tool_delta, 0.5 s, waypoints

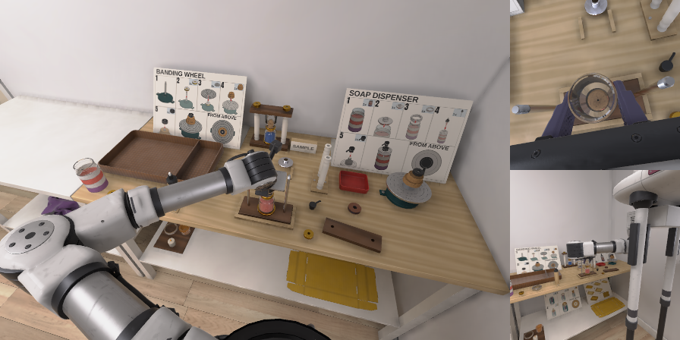R 38 523 483, 14 81 58, 98 -1 -22, 49. Base. Head 13 44. Camera 660, 0 69 72, 100 0 0

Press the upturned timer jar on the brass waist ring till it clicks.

R498500503500500499490 B500500500 E495501
